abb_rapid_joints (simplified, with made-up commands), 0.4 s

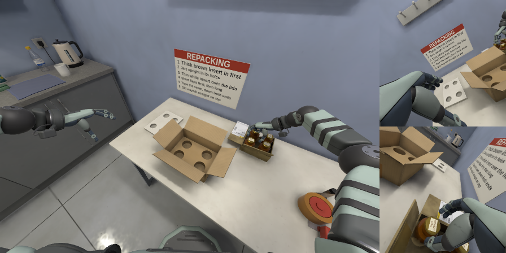R joints 101 47 61 54 45 -47 -104, 585 -333 109, -17 17 -97, 72 70 0, 52, tips 13 7 105, 20 72 105, 5 72 105, -8 34 55. L joints 155 90 55 109 62 -25 -71, 449 338 300, 10 -42 -90, -91 33 -25, 81, tips 13 10 103, 18 -89 104, 3 -89 105, -11 -90 102. Torso joints 713. Base. Head 2 46. Camera 135 4 648, 69 3 -72, 4 -100 0
T_ROB_R: MoveAbsJ [100.9,46.5,61.3,53.5,45.2,-47.0,-104.1], v10, fine, tool0;
T_ROB_R: g_MoveTo 52.2;
T_ROB_R: Set_thumb [12.8,6.9,104.6];
T_ROB_R: Set_index [20.0,71.6,105.4];
T_ROB_R: Set_middle [5.1,71.8,105.2];
T_ROB_R: Set_ring [-8.4,33.7,55.4];
T_ROB_L: MoveAbsJ [155.3,89.7,54.8,108.8,62.5,-24.6,-70.8], v10, fine, tool0;
T_ROB_L: g_MoveTo 80.6;
T_ROB_L: Set_thumb [12.6,10.3,103.3];
T_ROB_L: Set_index [17.8,-89.0,104.3];
T_ROB_L: Set_middle [3.4,-89.5,105.3];
T_ROB_L: Set_ring [-10.6,-90.1,102.1];
Set_torso [713.2];
Set_base [0.0,0.0,0.0];
Set_head [2.2,45.9];

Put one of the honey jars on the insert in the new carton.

T_ROB_R: MoveAbsJ [99.0,46.6,62.3,54.6,43.6,-45.2,-103.2], v20, fine, tool0;
T_ROB_R: Set_thumb [12.9,6.6,104.6];
T_ROB_R: Set_index [20.0,71.4,105.4];
T_ROB_R: Set_middle [5.1,71.2,105.2];
T_ROB_R: Set_ring [-8.3,33.9,55.9];
Set_base [0.0,0.1,0.0];
Set_head [2.3,46.0];
